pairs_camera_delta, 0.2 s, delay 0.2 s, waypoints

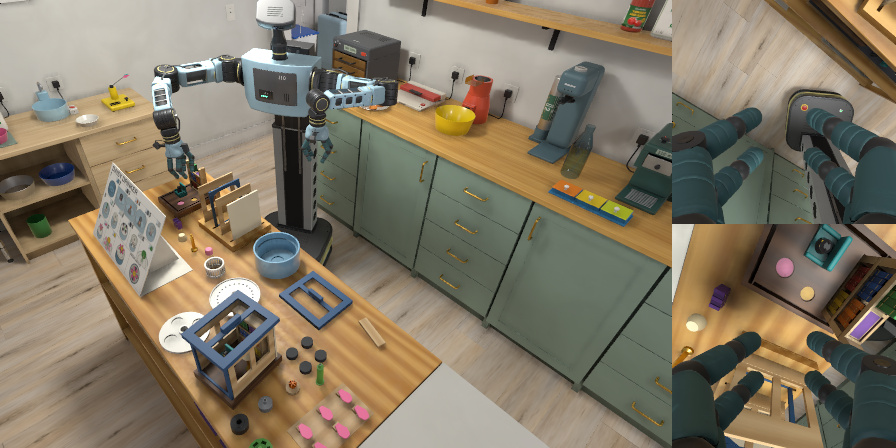R -592 -203 1649, 10 79 61, 23 -61 75, 35, tips 19 -25 131, 19 25 131, -19 25 131, -19 -25 131. L -72 -256 1606, -4 77 63, -98 -15 12, 33, tips 19 25 131, 19 -25 131, -19 -26 131, -19 26 131. Base. Camera 1100, 4 -77 -63

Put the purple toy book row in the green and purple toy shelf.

R: position x=-2 y=-1 z=+1 grip=+1 index index_x=+0 index_y=+0 index_z=+0 middle middle_x=+0 middle_y=+0 middle_z=+0 ring ring_x=+0 ring_y=+0 ring_z=+0 | L: position x=-2 y=-1 z=+0 rotation rx=+0.1 ry=-0.6 rz=-0.6 grip=+1 index index_x=+0 index_y=+0 index_z=+0 middle middle_x=+0 middle_y=+0 middle_z=+0 ring ring_x=+0 ring_y=+0 ring_z=+0 | base forward=+8 left=+11 turn_left=-1.1
